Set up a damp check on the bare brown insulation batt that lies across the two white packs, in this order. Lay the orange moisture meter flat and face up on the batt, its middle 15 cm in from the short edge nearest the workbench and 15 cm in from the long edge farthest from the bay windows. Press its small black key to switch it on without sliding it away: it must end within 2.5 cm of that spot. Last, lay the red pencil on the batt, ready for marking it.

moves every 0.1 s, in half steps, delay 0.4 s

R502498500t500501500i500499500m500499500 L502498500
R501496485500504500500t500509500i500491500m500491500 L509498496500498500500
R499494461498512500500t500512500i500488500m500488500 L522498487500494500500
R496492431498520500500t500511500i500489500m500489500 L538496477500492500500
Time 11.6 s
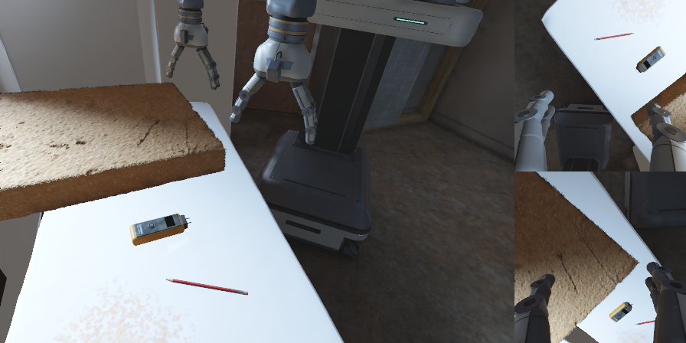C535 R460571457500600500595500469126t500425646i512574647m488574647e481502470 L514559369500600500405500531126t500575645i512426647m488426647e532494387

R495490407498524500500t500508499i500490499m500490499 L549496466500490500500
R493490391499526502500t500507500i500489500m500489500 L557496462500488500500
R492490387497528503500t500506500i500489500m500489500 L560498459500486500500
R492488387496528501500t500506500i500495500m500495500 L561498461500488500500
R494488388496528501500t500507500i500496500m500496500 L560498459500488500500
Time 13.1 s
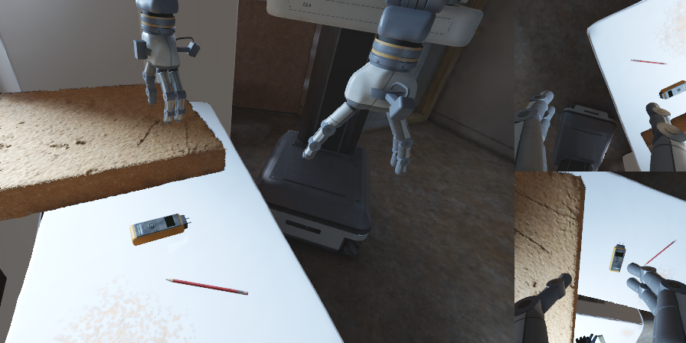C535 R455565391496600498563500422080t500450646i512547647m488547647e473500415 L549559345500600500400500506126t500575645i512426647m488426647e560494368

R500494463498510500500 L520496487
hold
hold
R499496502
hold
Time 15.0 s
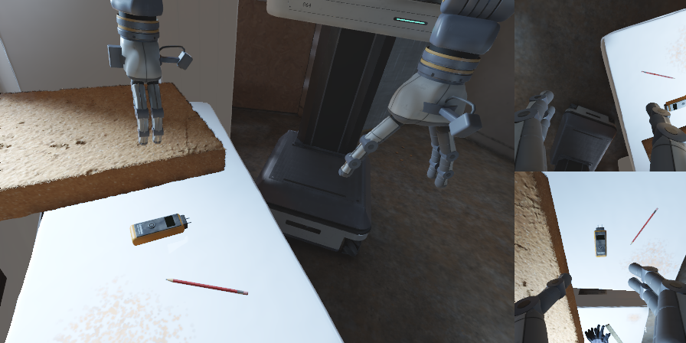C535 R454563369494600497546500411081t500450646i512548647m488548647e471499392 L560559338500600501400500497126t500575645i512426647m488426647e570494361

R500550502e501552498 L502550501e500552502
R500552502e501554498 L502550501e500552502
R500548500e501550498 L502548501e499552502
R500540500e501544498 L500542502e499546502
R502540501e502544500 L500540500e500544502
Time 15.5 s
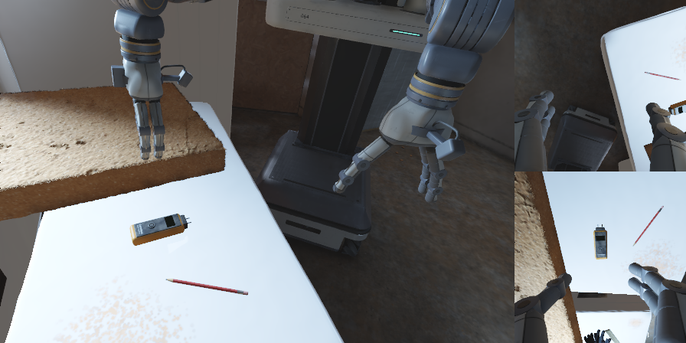C535 R454573369494600497546500411081t500450646i512548647m488548647e471507392 L560568338500600501400500497126t500575645i512426647m488426647e570502360

R502534501e502538500 L500534500e500538500
R500538502e501542498 L500538502e500540502
R500538500e500542498 L500538502e500542502
R500538500e500542498 L500538502e500542502
R500542500e501546498 L500542500e498546500
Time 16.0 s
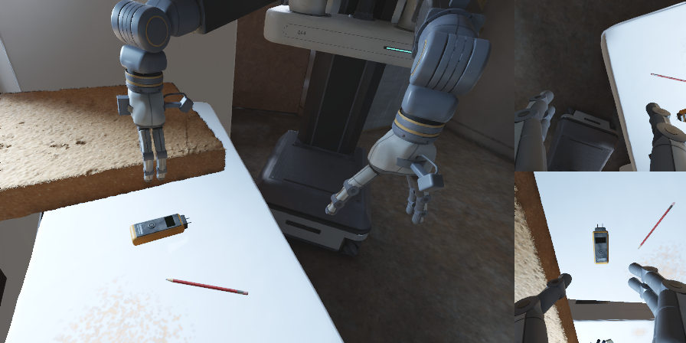C535 R454585369494600497546500411081t500450646i512548647m488548647e471519392 L560580338500600501400500497126t500575645i512426647m488426647e570514360

R500544502e502548500 L500544500e500548502
R500538502e502540500 L500538500e498542500
R500530502e502534500 L502532501e500536502
R500530502e502534500 L502532501e500536502
R500530500e501534498 L502530501e500534502
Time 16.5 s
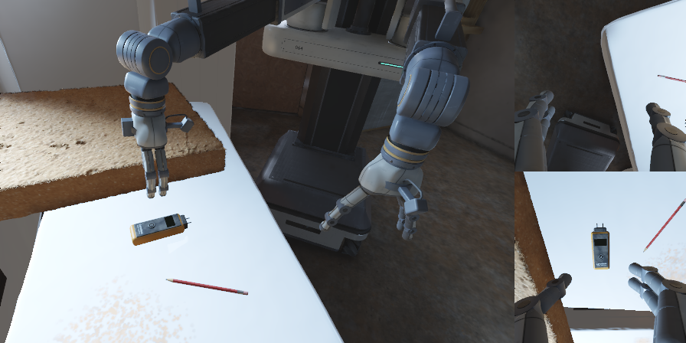C535 R454596369494600497546500411081t500450646i512548647m488548647e471530392 L560591338500600501400500497126t500575645i512426647m488426647e570524361

R500534500e501538498 L500532500e500538502
R500538500e501542498 L500538500e498542500
R500540502e501542498 L500540500e498544500
R500536502e502540500 L500536502e500540502
R500528502e502532500 L500528502e500534502
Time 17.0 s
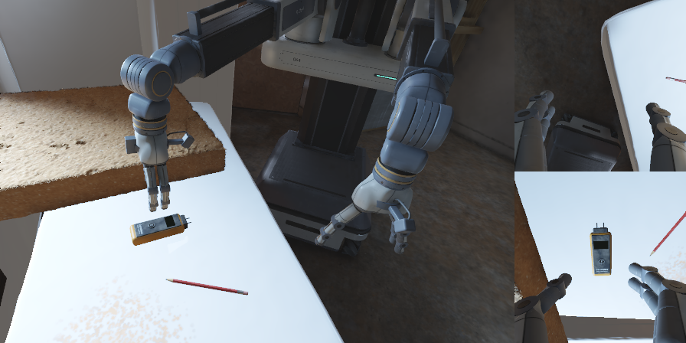C535 R454604369494600497546500411081t500450646i512548647m488548647e471539392 L560600338500600500400500497126t500575645i512426647m488426647e570534360

R500518500e500524500 L500518502e499524502
hold
hold
R502496501
hold
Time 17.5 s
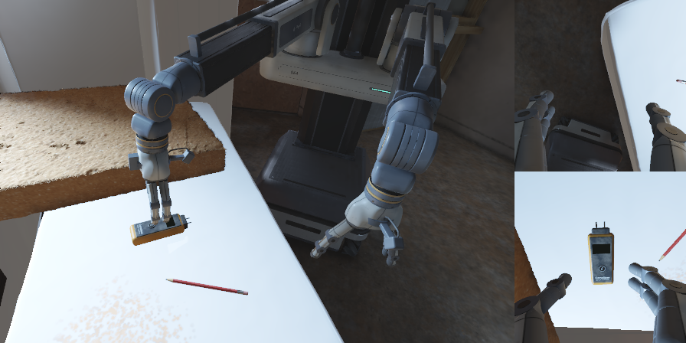C535 R454614369494600497546500411081t500450646i512548647m488548647e471549392 L560609338500600500400500497126t500575645i512426647m488426647e570544360

hold
hold
R497522495500502502500t500510500i500492500m500492500
R493548489t500513500i500489500m500489500
R493564489t500512500i500489500m500489500
R495562497500502500500t500509500i500488500m500488500
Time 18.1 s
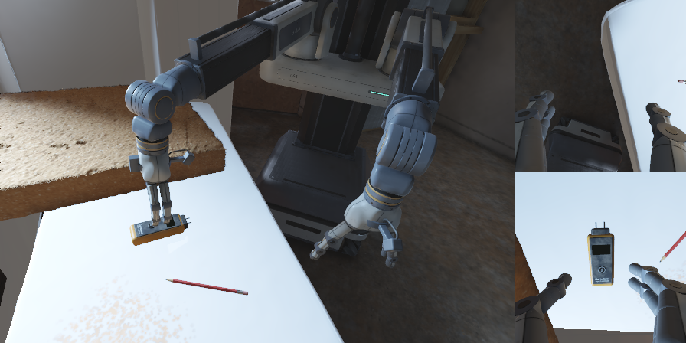C535 R454614369494600497546500411081t500450646i512548647m488548647e471550392 L560610338500600501400500497126t500575645i512426647m488426647e570545361

R498550500t500501500i500499500m500499500
R500538502t500507499i500494499m500494499
R500520500t500505500i500494500m500494500
Ri500495500m500495500
Rt500503500i500498500m500498500
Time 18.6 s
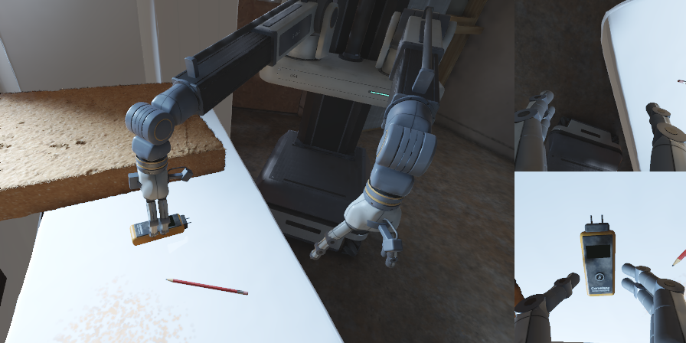C535 R453626367493600497545500411057t500463646i512537647m488537647e470560390 L560610338500600501400500497126t500575645i512426647m488426647e570545361

R500498502t500511497i500494498m500494498
Rt500517495i500489497m500489497
Rt500518495i500488497m500487497
Ri500486498m500486498
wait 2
R500478508
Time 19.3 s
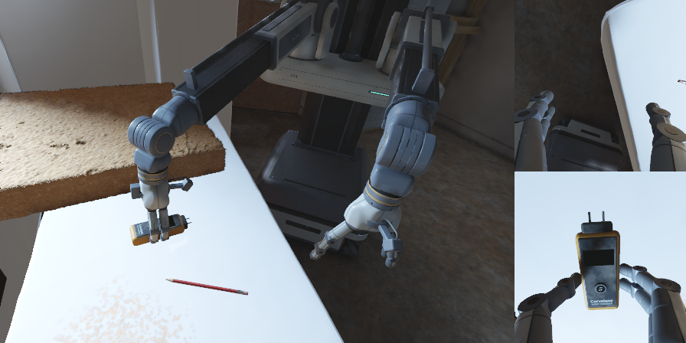C535 R453631367493600497544500410049t500467645i512533646m488533646e470565390 L560610338500600501400500497126t500575645i512426647m488426647e570545361

R496456519
R493432532
R490420545
R487410560
R485410575
R484416588
R481424595
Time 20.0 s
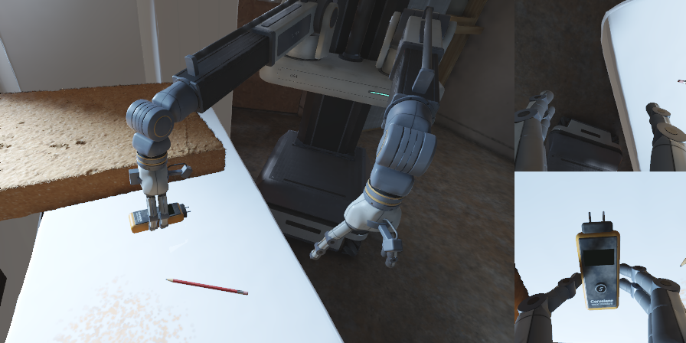C535 R452622372493600497544500410048t500467645i512533647m488533647e470559393 L560610338500600501400500497126t500575645i512426647m488426647e570545361

R479436602
R478446608
R477454612
R476462615
R476472617
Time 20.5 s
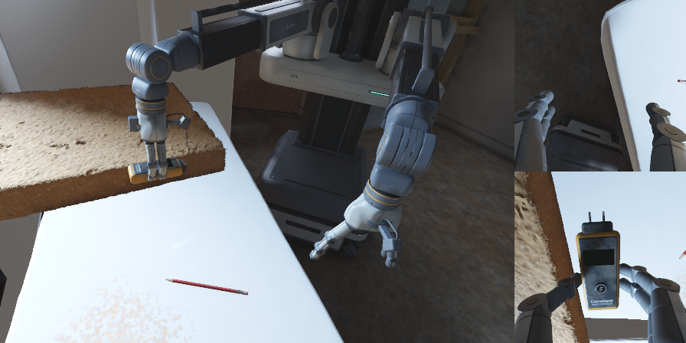C535 R447602392493600497544500410048t500467645i512533647m488533647e468541411 L560610338500600501400500497126t500575645i512426647m488426647e570545361

R476484619
R476498617
R477514612
R480534599
R486544579
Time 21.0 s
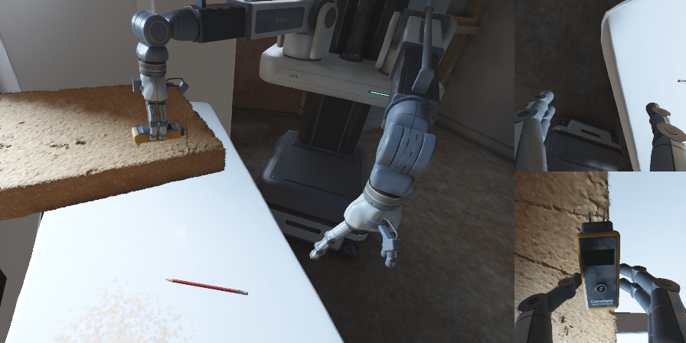C535 R441593421494600497545500410048t500467645i512533647m488533647e465532437 L560610338500600501400500497126t500575645i512426647m488426647e570545360

R490542554
R495532532
R497518515
R501504506500500500500
hold
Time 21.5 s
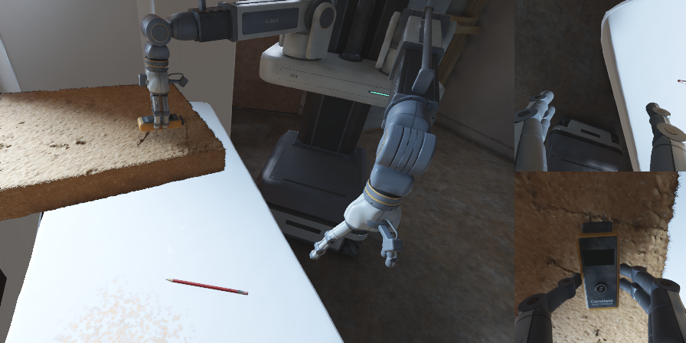C535 R436601445494600497545500410048t500467645i512533647m488533647e462536459 L560610338500600501400500497126t500575645i512426647m488426647e570545361

hold
R500496500
hold
hold
R500496498
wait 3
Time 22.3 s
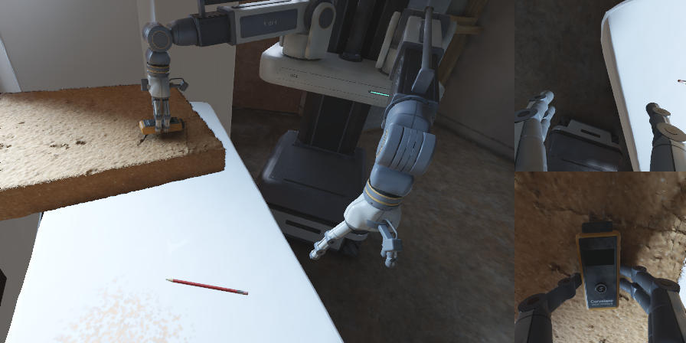C535 R436604448494600497544500410048t500467645i512533647m488533647e462540462 L560610338500600501400500497126t500575645i512426647m488426647e570545361

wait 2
R502500501
R502506501
R500508502
R500506500
R500504500
R502504500
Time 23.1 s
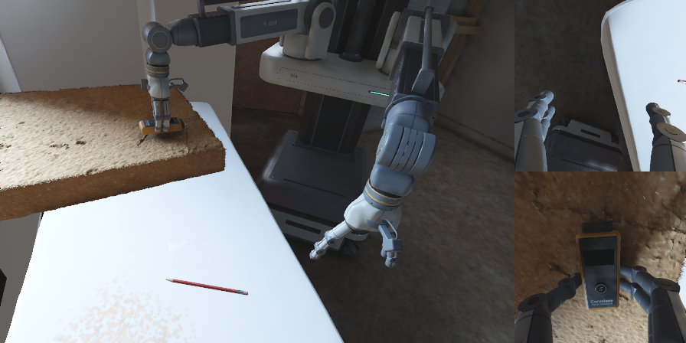C535 R436605448494600497544500410048t500467645i512533647m488533647e462540462 L560610338500600501400500497126t500575645i512426647m488426647e570545361

R502504501
R502504501
R500504502
R500504500
R500496500
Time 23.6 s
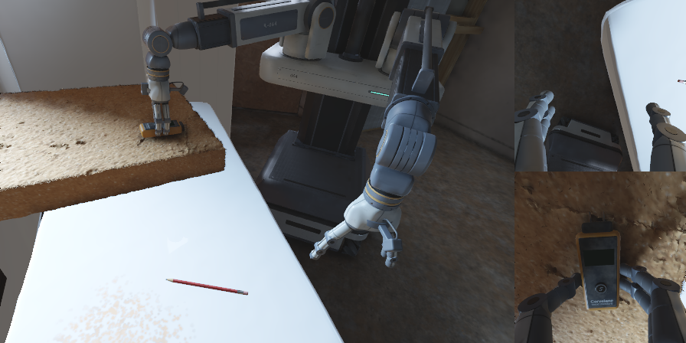C535 R436607448494600497544500410048t500467645i512533647m488533647e461542462 L560610338500600501400500497126t500575645i512426647m488426647e570545361

hold
hold
hold
hold
hold
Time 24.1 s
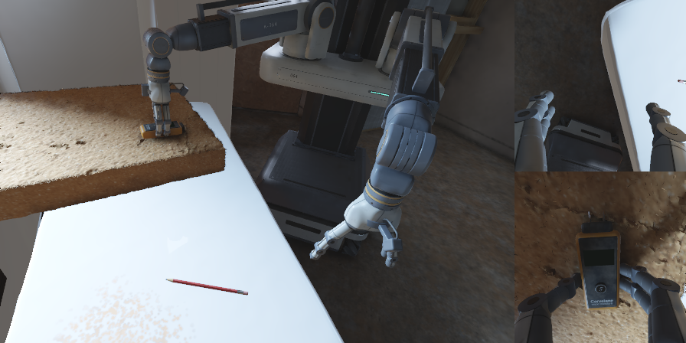C535 R436608448494600497544500410048t500467645i512533647m488533647e461543462 L560610338500600501400500497126t500575645i512426647m488426647e570545361

Rt500516496i500487497
Rt500512498i500490498m500490498
Rt500497504i500502502m500502502
Rt500477505i500520504m500520504
Rt500463501i500536501m500536501
Rt500464497i500533498m500533498
hold
Rt500490497i500512497m500512497
Rt500497499
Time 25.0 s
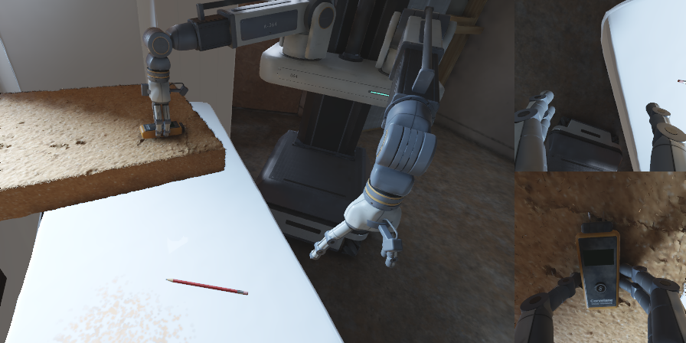C535 R436608448494600497544500410058t500462649i512537649m488537649e461543462 L560610338500600501400500497126t500575645i512426647m488426647e570545361

Rt500498499m500504499
Ri500499500m500499500
R502486500t500509500i500490500m500490500
R501468498t500512500i500488500m500488500
R507456478t500512500i500489500m500489500
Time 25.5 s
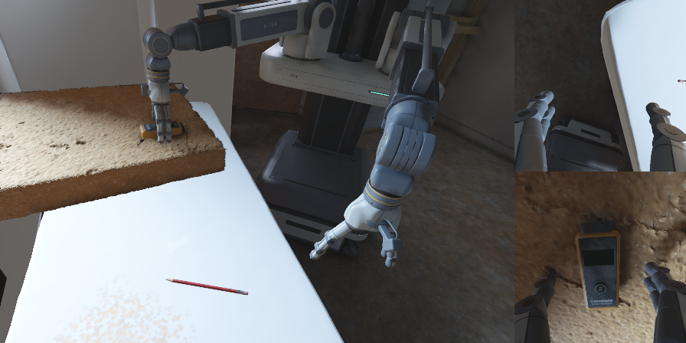C535 R436608448494600497544500410126t500426646i512573647m488573647e461543462 L560610338500600501400500497126t500575645i512426647m488426647e570545361

R519458448t500508499i500491499m500491499
R524470435t500506500i500496500m500496500
R521486442i500496500m500496500
R514496462t500498500
R506500482t500504501i500492500m500492500
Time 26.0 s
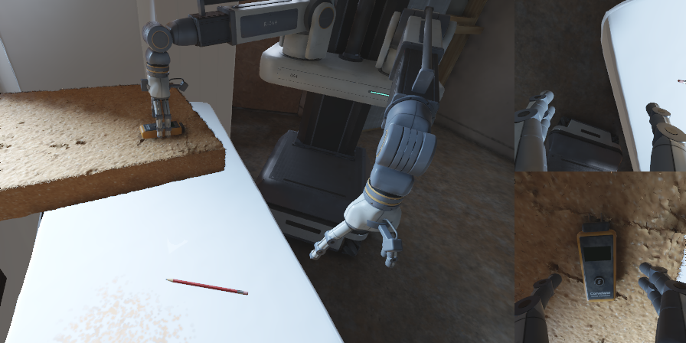C535 R436603446494600497544500410108t500437646i512562647m488562647e462539461 L560610338500600500400500497126t500575645i512426647m488426647e570545361

Rt500499500i500499500m500499500
Rt500508500i500495500m500494500
Rt500500499i500503500m500503500
hold
hold
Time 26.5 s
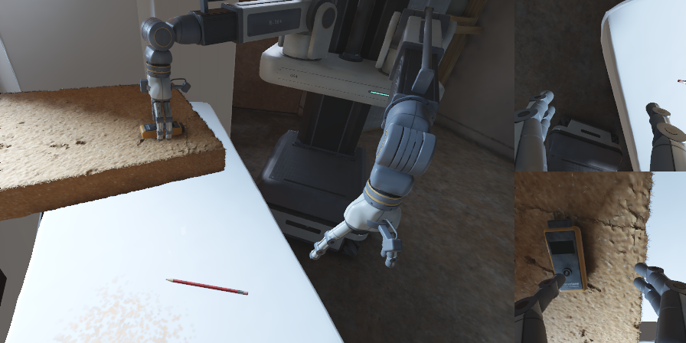C535 R440600434493600497544500410097t500441646i512555647m488555647e465537451 L560610338500600501400500497126t500575645i512426647m488426647e570545361

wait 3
R501498498
R501502498
R502506500
R500508502
R500506502
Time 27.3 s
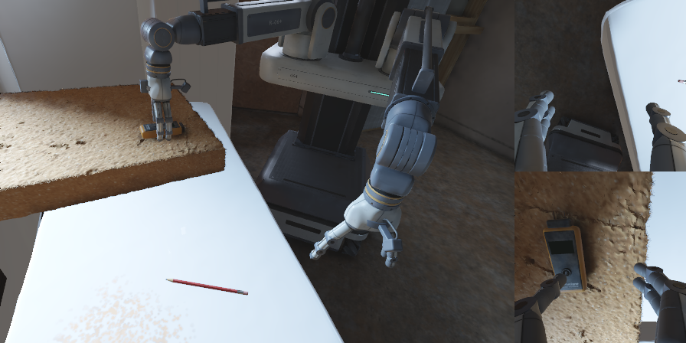C535 R440600434494600497544500410096t500443645i512556647m488556647e465537451 L560610338500600501400500497126t500575645i512426647m488426647e570545361

R500506500
R500506500
R502506500
R502504501
R500506502
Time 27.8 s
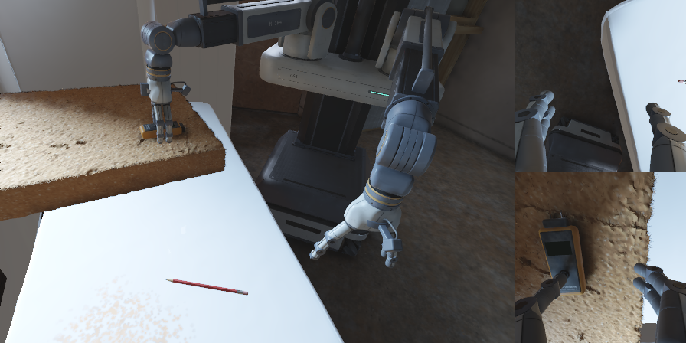C535 R440602434494600497544500410096t500443645i512556647m488556647e465538450 L560610338500600501400500497126t500575645i512426647m488426647e570545361

R500508502
R500498500
Rt500501501
hold
hold
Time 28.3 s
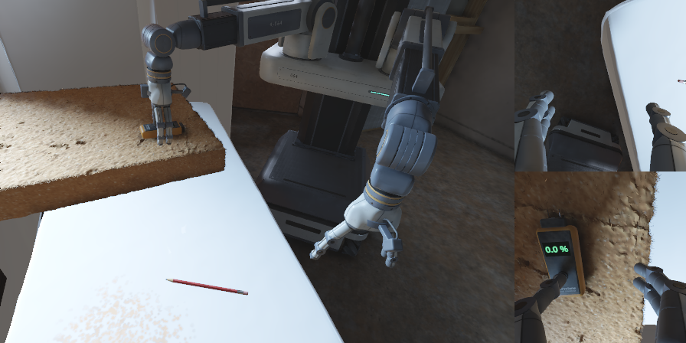C535 R440603434493600498544501410096t500442645i512556647m488556647e465539450 L560610338500600500400500497126t500575645i512426647m488426647e570545361

R500498502
Rt500502500
R500496502
R502482501
R502464500
R500450500
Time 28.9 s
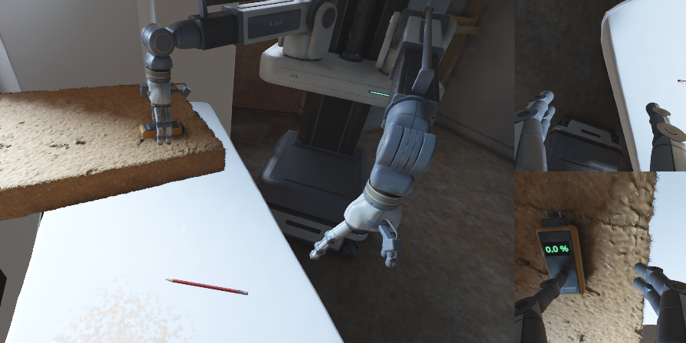C535 R440603434493600497544501410096t500442646i512556647m488556647e465539450 L560610338500600501400500497126t500575645i512426647m488426647e570545361

R500448500t500499500
R500464502
hold
hold
hold
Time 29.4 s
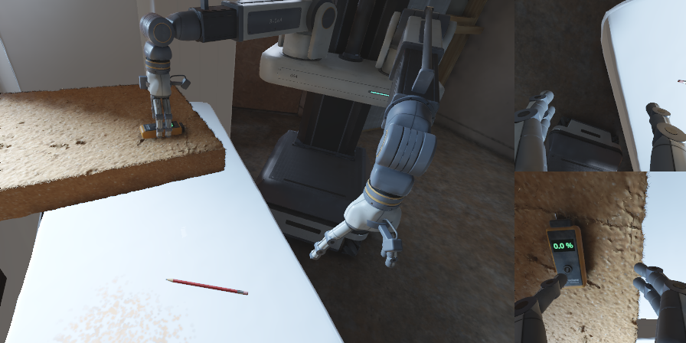C535 R440596434494600497544500410095t500444646i512556647m488556647e465535450 L560610338500600501400500497126t500575645i512426647m488426647e570545361

R511496477500504498500t500508500i500492500m500492500
R524496453498508499500t500512500i500489500m500489500
R538496425495514497500t500511499i500489499m500489499
R548496409495516497500t500507498i500489493m500489493
R552496397495516497500t500504497i500488487m500488487
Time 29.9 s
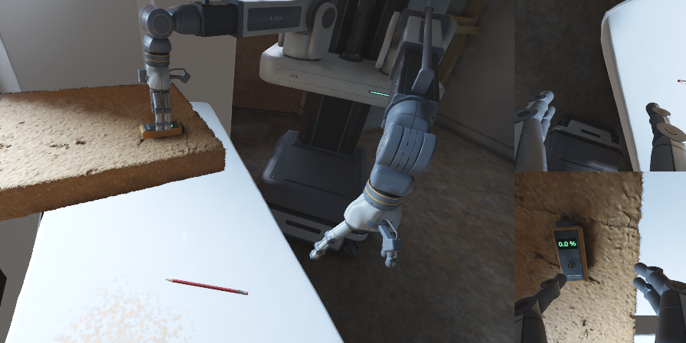C535 R440593434494600497544500410095t500443646i512556647m488556647e465531450 L560610338500600501400500497126t500575645i512426647m488426647e570545361

R552496397493516497500t500504496i500488485m500488485
R552496399493516497500t500506493i500489490m500489490
R552494399493516497500t500510489i500489495m500489495
R552494399493516497500t500511489i500490499m500490499
R552496399493516497500t500509492i500494500m500494500
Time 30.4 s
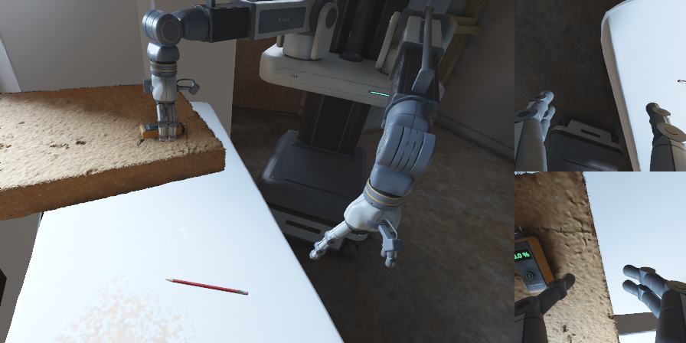C535 R451593413495600495533496406063t500456643i512536638m488536638e471531436 L560610338500600501400500497126t500575645i512426647m488426647e570545361

R552496399493516497500t500506496i500495500m500495500
R552496399493516497500t500505499i500496500m500496500
R550494400493516497500t500505500
R552496399493516497500t500505500
R552496399493516497500i500499499m500499499
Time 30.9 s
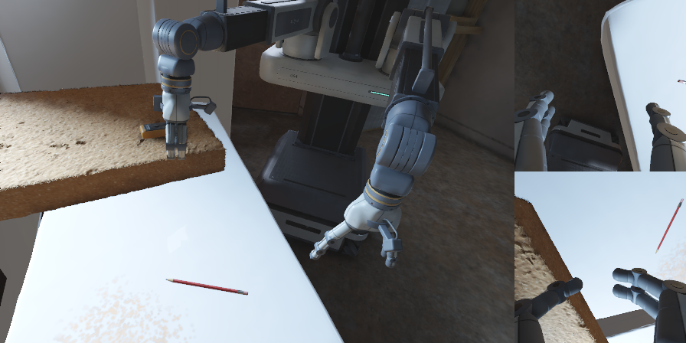C535 R464592387496599490519491402036t500470630i512523631m488523631e480531416 L560610338500600501400500497126t500575645i512426647m488426647e570545361

R552496399494514499500t500506498i500497498m500497498
R550494400492514500500t500500499i500499500m500499500
R551494402492516500500t500503499i500497499m500497499
R548496409492516500500t500501501i500501501m500501501
R544496416494516499500t500503500i500499500m500499500
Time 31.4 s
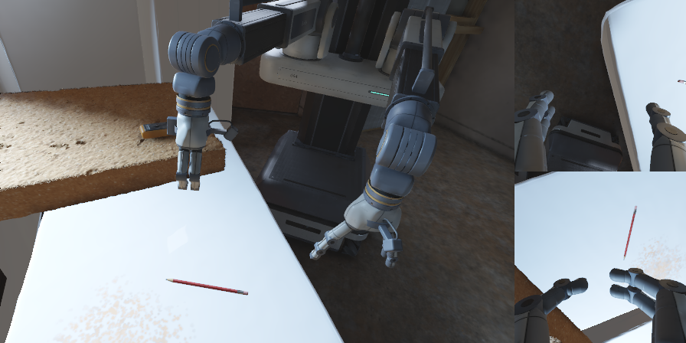C535 R477592361497599486505486401025t500477629i512519631m488519630e489531394 L560610338500600501400500497126t500575645i512426647m488426647e570545361

R534496435494512499500t500501501i500502501m500502501
R524496453496508499500
R513498476
hold
hold
